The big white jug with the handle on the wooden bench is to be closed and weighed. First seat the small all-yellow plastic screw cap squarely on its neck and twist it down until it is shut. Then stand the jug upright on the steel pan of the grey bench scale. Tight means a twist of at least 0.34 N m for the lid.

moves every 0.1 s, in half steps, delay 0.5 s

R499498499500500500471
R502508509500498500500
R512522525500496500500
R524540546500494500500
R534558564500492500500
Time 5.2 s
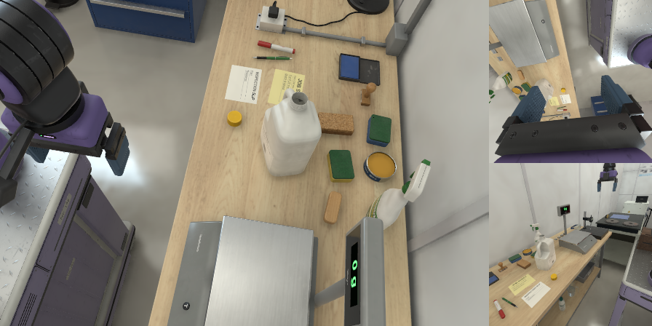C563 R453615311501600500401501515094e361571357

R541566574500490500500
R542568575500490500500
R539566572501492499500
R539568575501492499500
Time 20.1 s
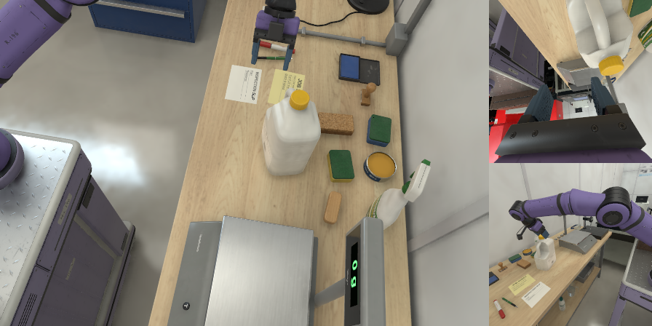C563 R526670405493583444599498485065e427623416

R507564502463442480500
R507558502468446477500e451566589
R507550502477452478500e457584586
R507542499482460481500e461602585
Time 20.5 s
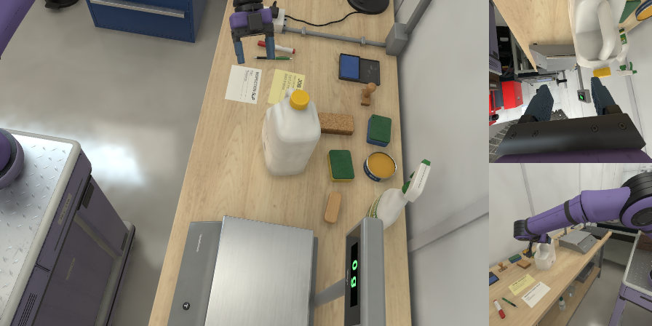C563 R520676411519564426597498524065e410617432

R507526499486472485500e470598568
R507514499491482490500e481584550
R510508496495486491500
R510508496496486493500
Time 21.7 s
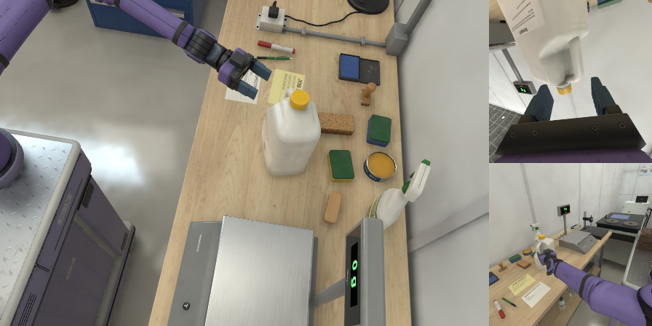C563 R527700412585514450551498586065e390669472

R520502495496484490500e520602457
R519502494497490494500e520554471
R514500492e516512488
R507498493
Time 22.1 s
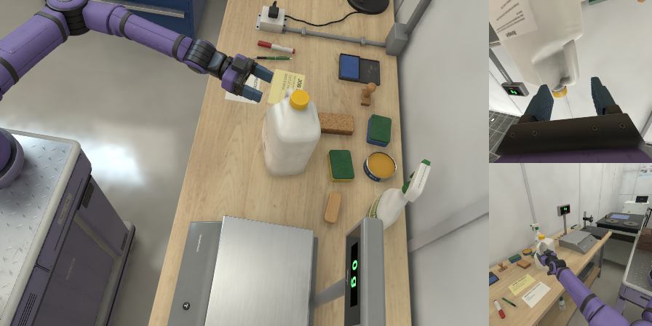C563 R530702411591507458542498591065e389705472

hold
R497498497
hold
hold
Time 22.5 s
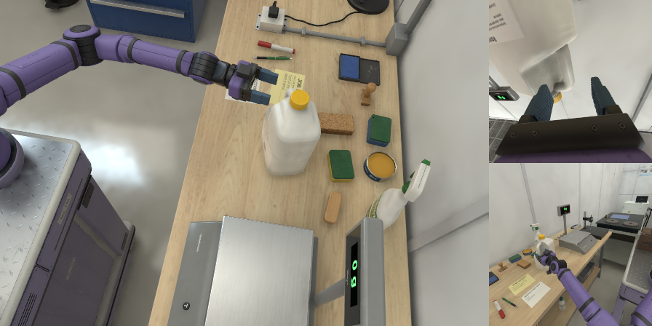C563 R535703410595500467533498595065e394725464

R510498491500500500472
R525500483e526482493
R532502482e531472493
R530500486499500501500e529472493
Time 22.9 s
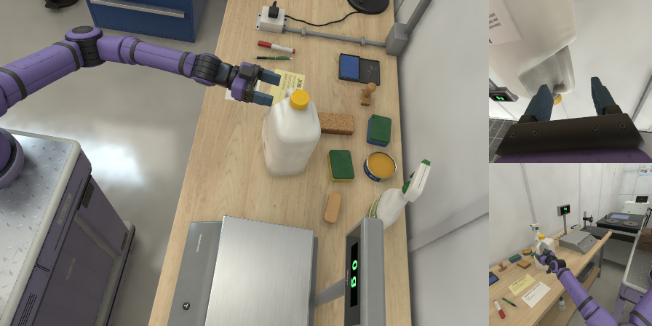C563 R536703410595500467532498595065e395725463

R532498484e532474490
R530496486e529476490
R525496488
R516496491
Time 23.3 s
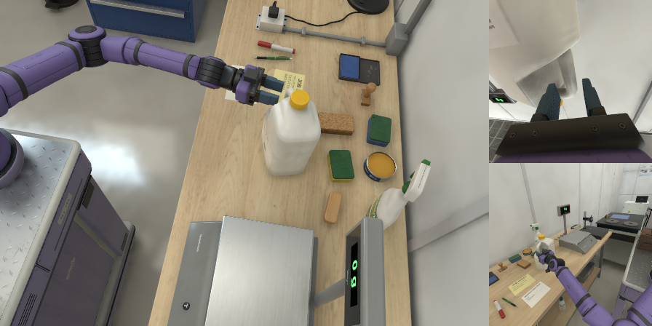C563 R540703408595500467533498595037e398724462

R507496496
hold
R497498500499500501500
hold
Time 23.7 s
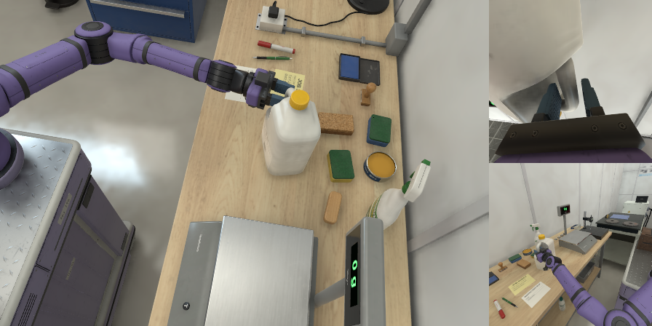C563 R547704405594500467533499594037e404718460

hold
hold
hold
hold
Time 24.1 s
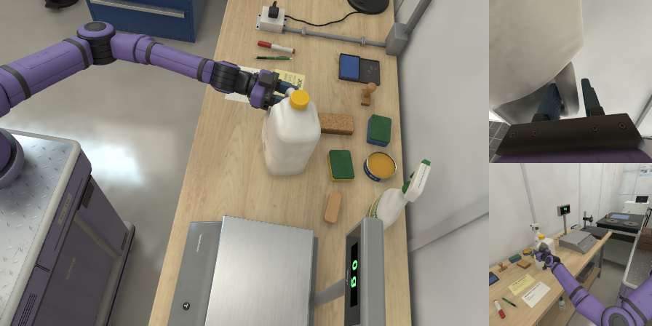C563 R549704405594500467533500594037e406717459

hold
hold
R497496500501500499472
hold
hold
R497498500
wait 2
R497486497500500500500
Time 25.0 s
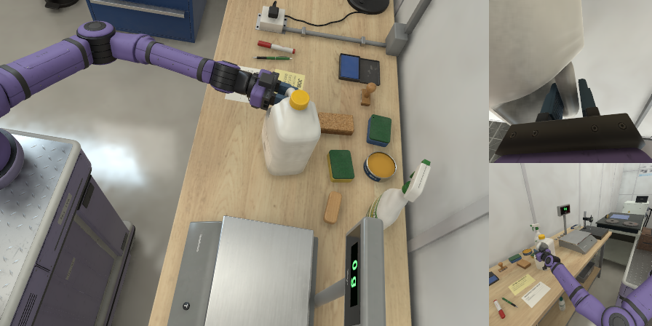C563 R549704404594500467533500594024e406717459

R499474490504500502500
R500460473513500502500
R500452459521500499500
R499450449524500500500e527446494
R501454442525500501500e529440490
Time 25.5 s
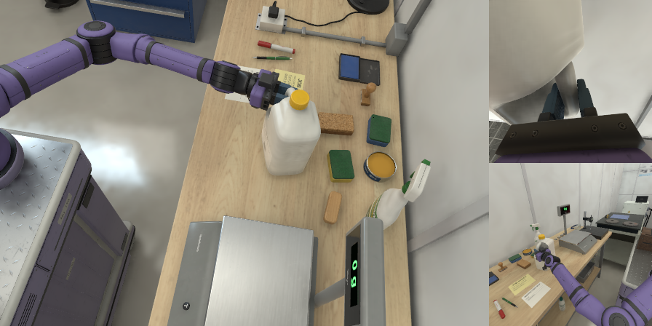C563 R549704405594500467533499594025e406717459

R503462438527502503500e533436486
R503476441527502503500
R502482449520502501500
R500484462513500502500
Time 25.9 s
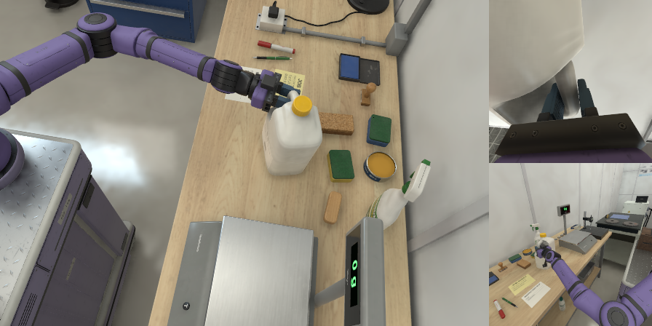C563 R550700400594505467533490594029e409708460

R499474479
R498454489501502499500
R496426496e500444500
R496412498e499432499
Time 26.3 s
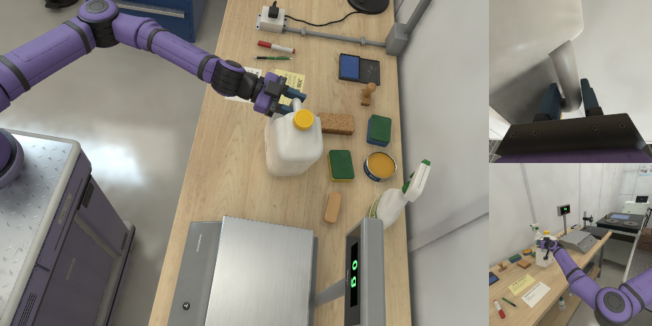C563 R551693389594514469533471590035e415695458

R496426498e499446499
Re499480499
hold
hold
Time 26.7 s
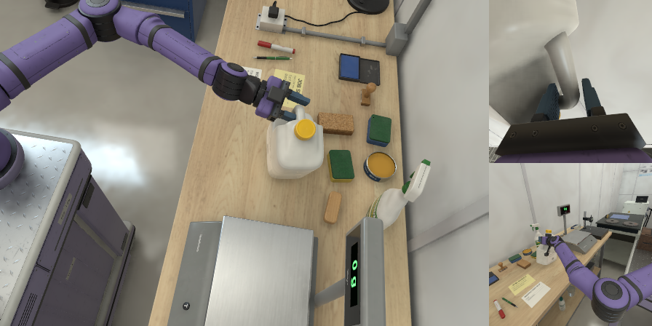C563 R551689385594517471534465588035e417687456

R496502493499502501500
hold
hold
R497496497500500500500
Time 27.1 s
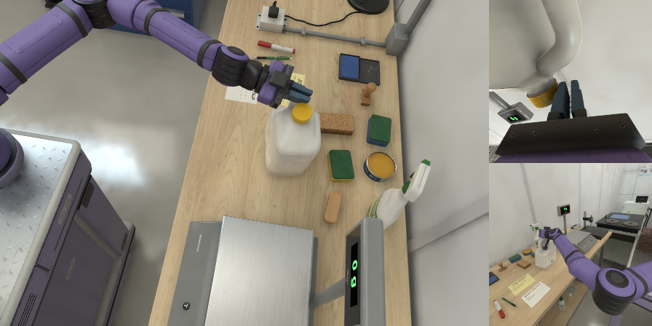C563 R551677385594516471533465588007e417676456

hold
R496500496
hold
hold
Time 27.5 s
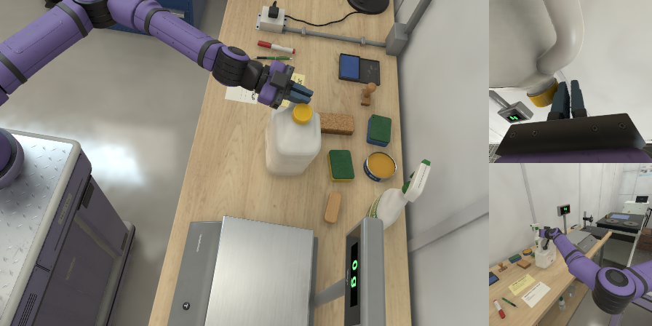C563 R551677385594516470534466588007e417676456

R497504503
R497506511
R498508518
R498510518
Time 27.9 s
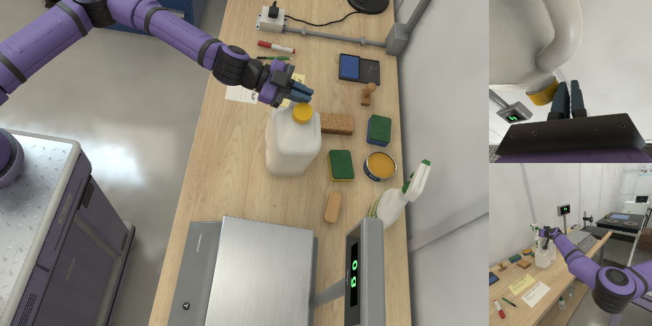C563 R551676385594516471533465588007e417675456

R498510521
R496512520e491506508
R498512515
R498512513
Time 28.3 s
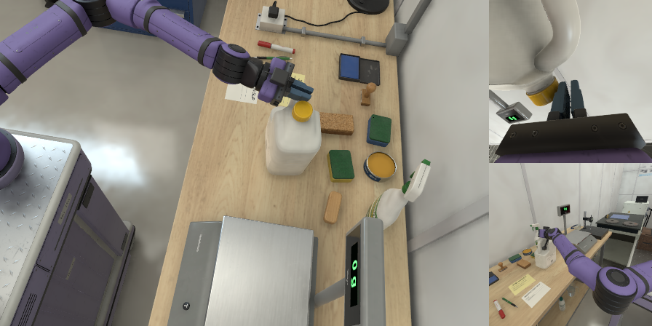C563 R551676387594516471533465588007e416675456

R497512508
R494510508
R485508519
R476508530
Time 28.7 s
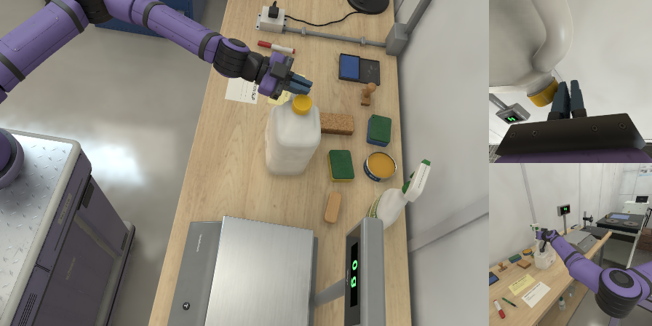C563 R552678393594516471533465588006e414675458

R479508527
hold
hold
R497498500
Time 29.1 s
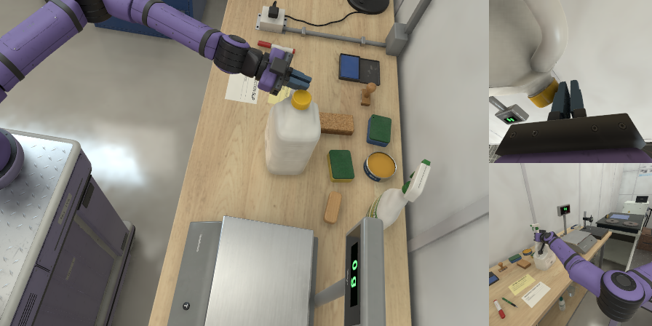C563 R552679397594515471533465588007e413674459

hold
hold
hold
hold
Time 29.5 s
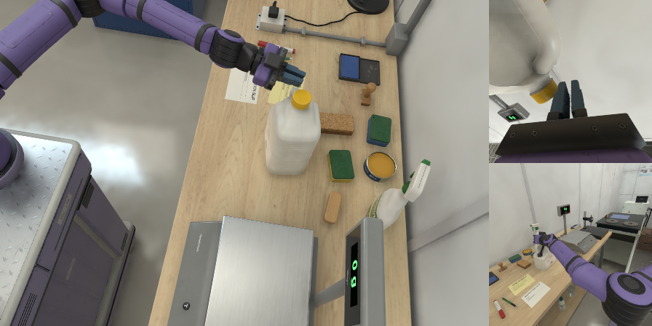C563 R549680401594516470534466588008e409673462

hold
R486498505520502492528e488502508
R472496514545504483500e474488516
R459496524569506475500e462460518
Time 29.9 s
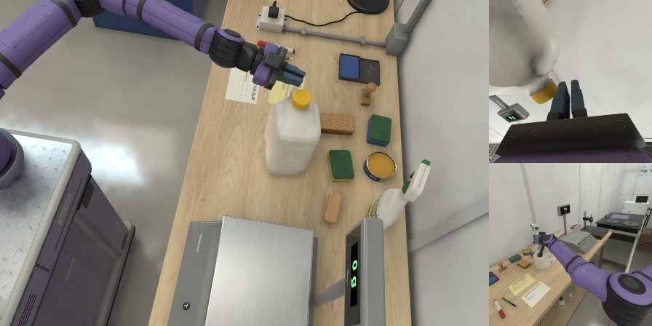C563 R549680402594516470534466588008e409673462

R457498524588508468500e457444515
R457506524595508467500e460462515
R461514522593508469500e465478516
R470526517593508469500e475490512
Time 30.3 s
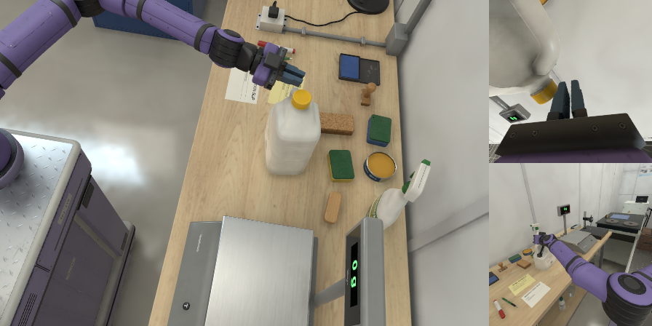C563 R548680402594516470534460585014e408673462

R480536510592508467500e489488502
R491544502595508467500e506468489
R499548499598508467500e524438470
R505548493596508466500e545410445
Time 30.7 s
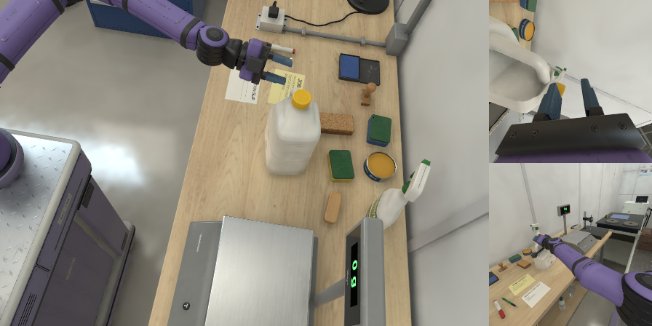C563 R540681408596512474523413544036e399664466

R509546492596510466500e564392416
R513542488599510466500e583386386
R515534489596508466500e586408378
R516524491585506471500e576436384
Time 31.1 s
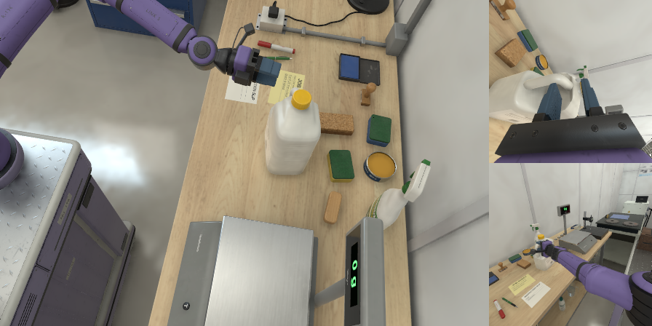C563 R535688411597507475503401484036e396660466

R514516492569506477500e562458402
R509506495539502486500e535478441
R502500496514500495500
hold
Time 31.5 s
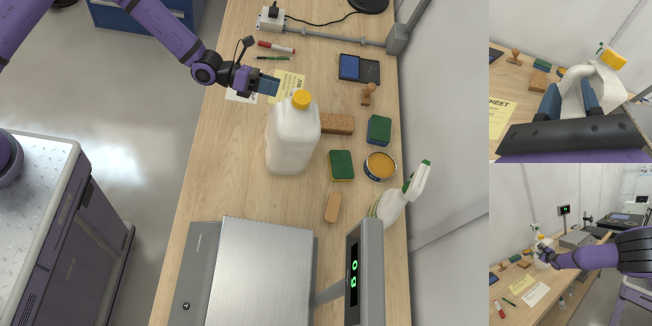C563 R537699410596502472479440423036e409638449

hold
hold
hold
R514496498e513500482
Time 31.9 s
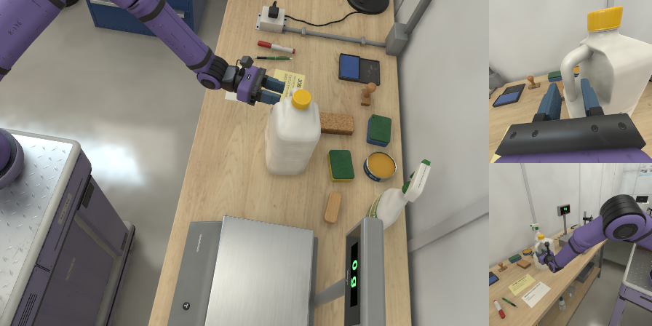C563 R540704408594500467467499406036e422628430

R530492494e527500464
R537492487e533502456
R537494487e534506458
R539496483500502500500e530514467
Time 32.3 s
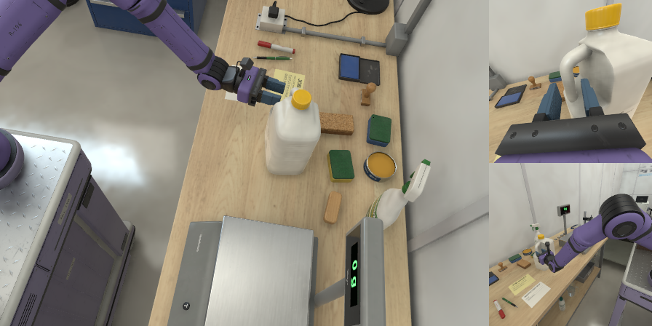C563 R541704408594500467467500406036e422628429

R539496483
R529498487
R519498488
R510496493
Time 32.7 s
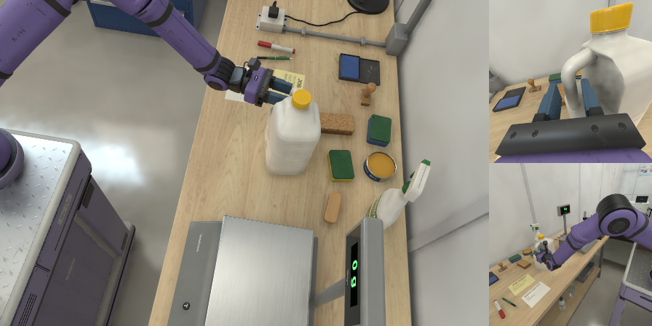C563 R546703407594500467467500406036e427628423

hold
hold
hold
hold
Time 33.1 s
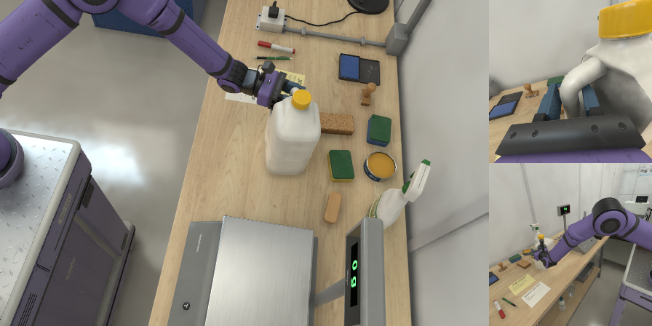C563 R554703405594500466466500406036e432631418

hold
R497496500
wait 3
R499496499501500499474
hold
hold
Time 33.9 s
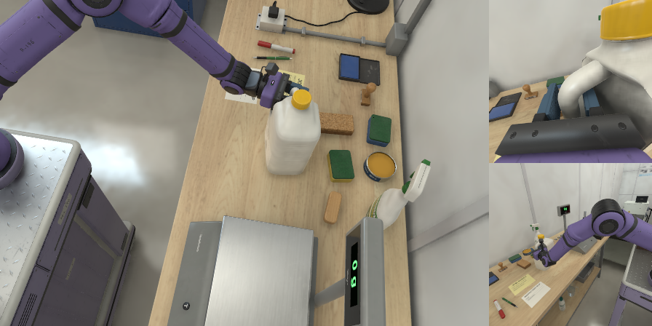C563 R556703404594500466466500406036e433632417

R497496500
hold
hold
R496488496500500500500
R498480489501500499500e502484479
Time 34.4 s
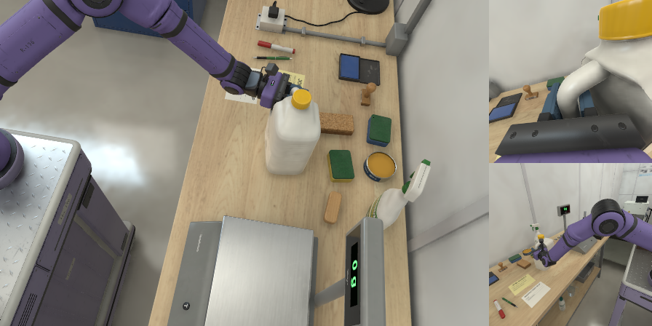C563 R556703404594500466466501406026e433632417

R497470476507500496500e506472456
R497462462514500495500e508466441
R499458452519502494500e510462425
R501452445520504492500e512464413
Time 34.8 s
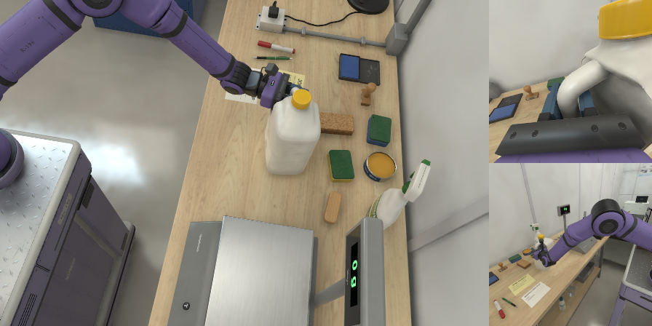C563 R556703404594500466466502406026e433632417

R500452438522504491500e511466406
R500454438522502491500e510470404
R503460438520502492500e512478394
R503464441520502492500e512488386
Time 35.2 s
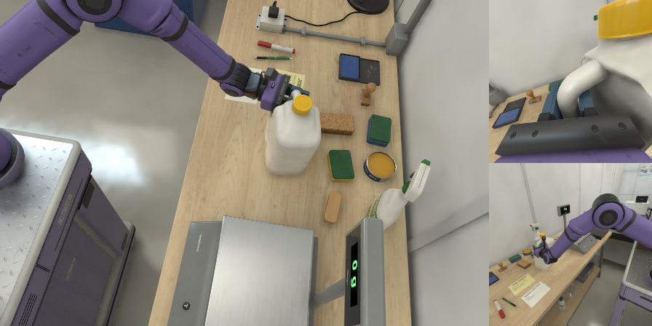C563 R556701400594500467467509406025e434628410

R501468448516502494500e510494399
R503470456510502493500e506500421
R503468470502502493500e503502453
R502464479499500493500
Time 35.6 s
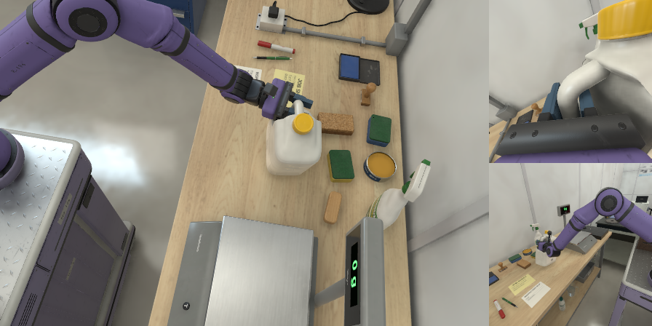C563 R556694388594501465466531411026e437621391

R500454489e492490486
R499446496e489486485
R497450497e489486485
R497452500494500503500e493490487
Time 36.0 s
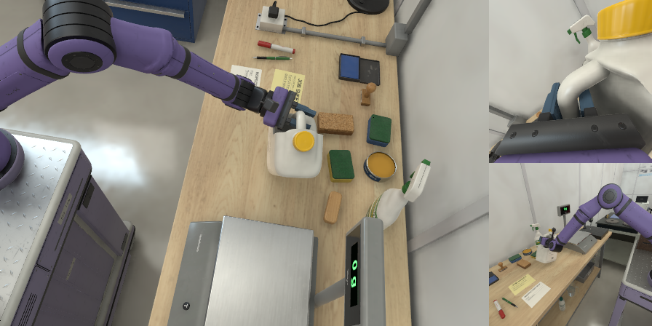C563 R556692379593504463465544418025e439619369

R497464497e496496493
hold
hold
hold
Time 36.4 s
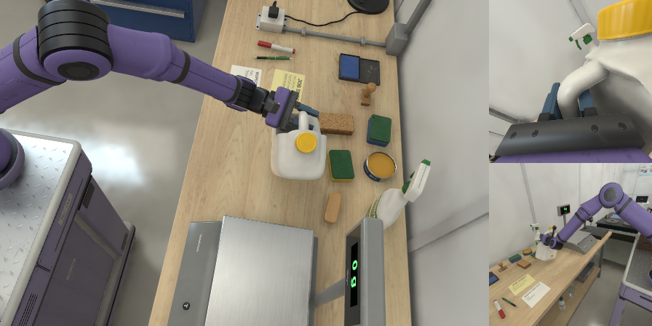C563 R557687377593502463467546418025e438618364

hold
R497482497493500501500
R497474497
R497460497e496496484
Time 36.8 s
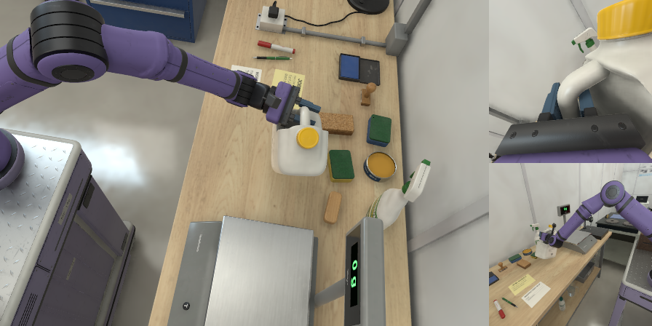C563 R557684378593502463467546417025e437617362

R496438498e488488475
R496420496e481476488
R496408493494500500500e473466500
R495404483e467462500
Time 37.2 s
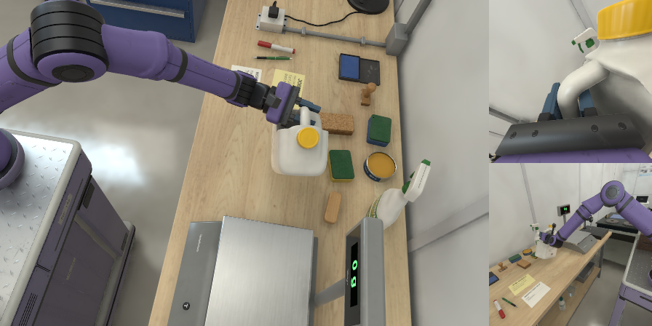C563 R557684378593502463466545417025e437617362

R491410470494502500500e468464494
R488420457e469468490
R483436443494504500500e471470486
R479450433494504500500e472474482
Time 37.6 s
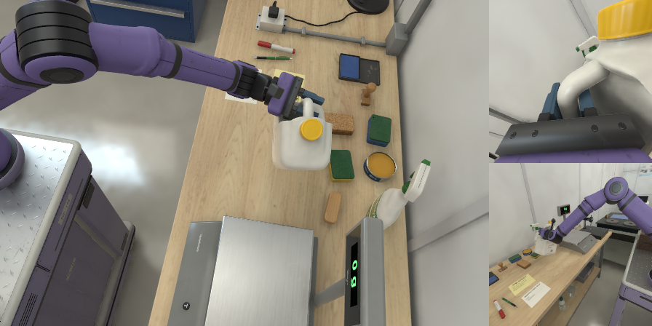C563 R557676377593502463466544417025e434613358

R477464418494506500500e474478475
R474474404494506500500e474482469
R471482394494506503500
R471484394494506503500e477492440
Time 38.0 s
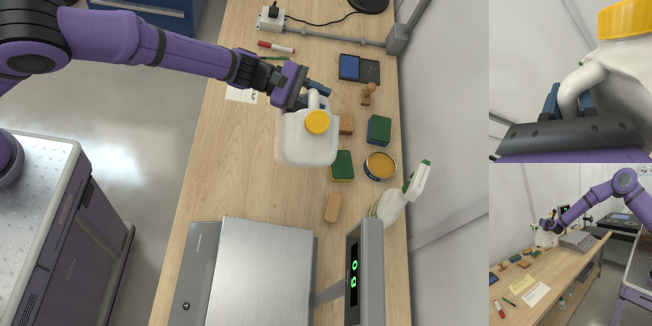C563 R555659371592502462465544418025e427605356

R471486394494508503500e478504414
R471486394496506501500e477512404
R471484394494504500500e473518400
R472484395494506500500e472520404
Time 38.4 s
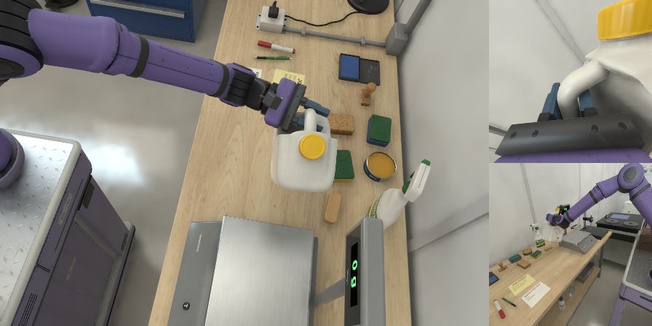C563 R551655352591501458462545419025e421600350

R472488393496506501500e470522411
R471486394496506501500e468518426
R471486394496506501500e467508446
R469486395494506503500e469500463
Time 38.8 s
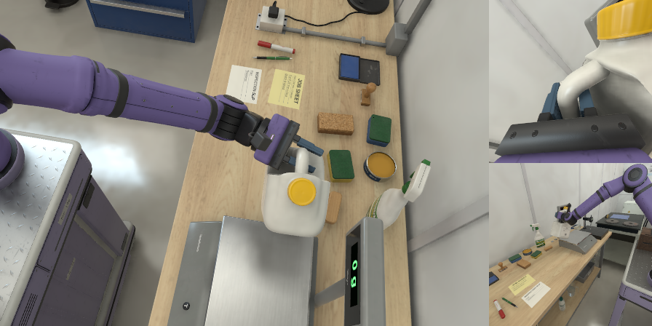C563 R545656330589502454458545421025e415600332

R470486397e471498472
R472488404496504504500e474500475
R474490415496504504500e476508468
R477496431496504504500e481520458
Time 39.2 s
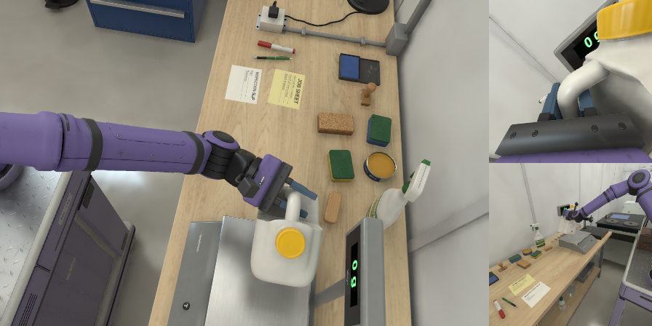C563 R540656307587501450455545423025e408605312

R484504450e489522464
R489516467497502503500e501520477
R492520483e508516488
R495520494e510512496
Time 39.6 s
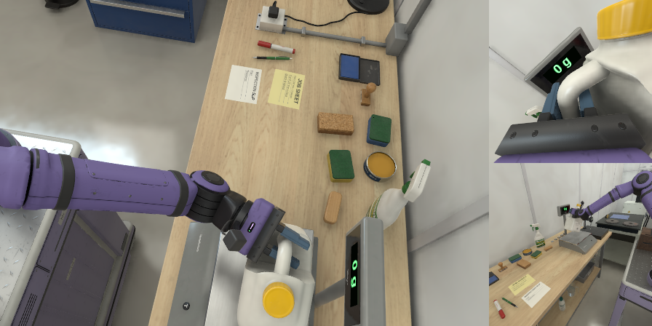C563 R534656286585501448453545424025e401606303

R495510510494500505500e514504506
R500502527487498509500e518494519
R504498543480496510500e523490531
R506502554474496513500e528490534
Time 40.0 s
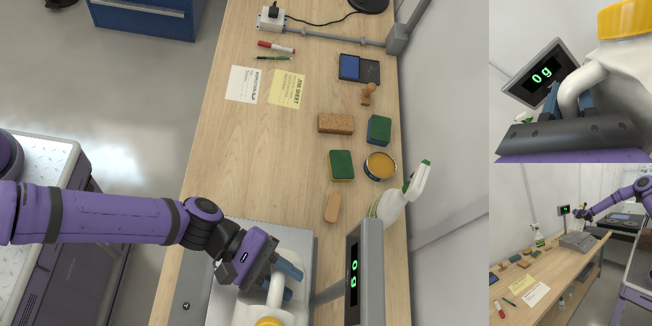C563 R532661275584501446451544424025e397611295

R507510558472496517500e532492535
R507514561471496519500e534492540
R505516555470498517500e535496538
R503522551474498519500e534498537
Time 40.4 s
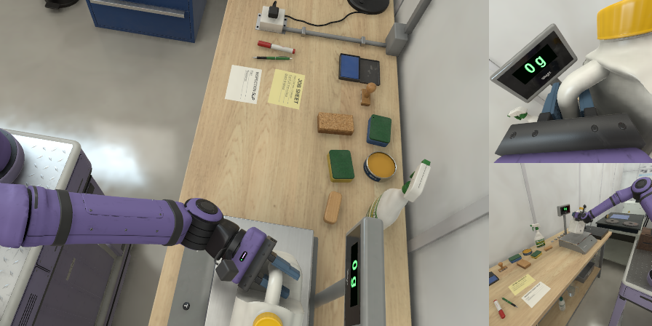C563 R532666277584501446451540423025e400613294

R504522545477498519500e530500532
R503518533482500513500e526502525
R501514521488500511500e519504518
R500510511494498508500e512502510
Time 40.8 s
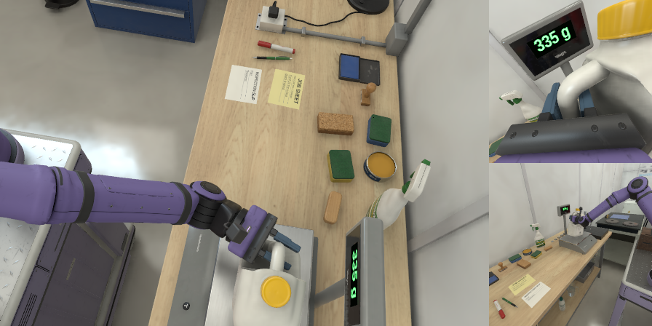C563 R534670290586499449450522416025e406612300

R498508504497498506500e507502505
Re504502502
hold
hold
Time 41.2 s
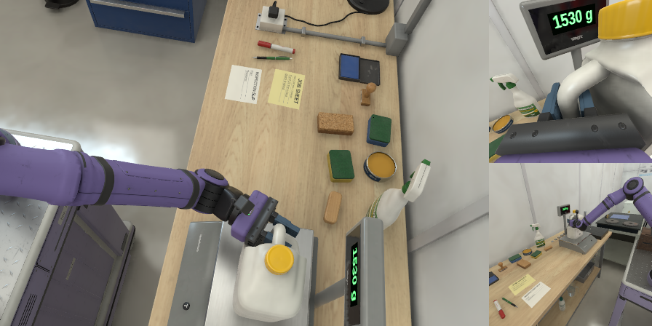C563 R536676300586498449449502414025e412613306

R500508500503498503515
hold
R497504500
R493500498
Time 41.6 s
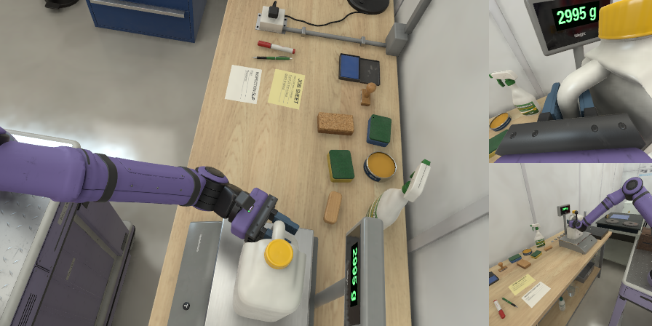C563 R536677301586498449449500414025e413613307

R481500506
R468500516
R449500528
R435498535
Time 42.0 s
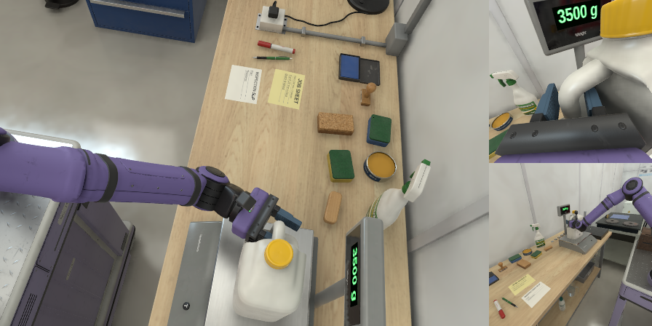C563 R536677301586499449449501414040e413613307

R423496543
R417492546
R414484549
R417478546
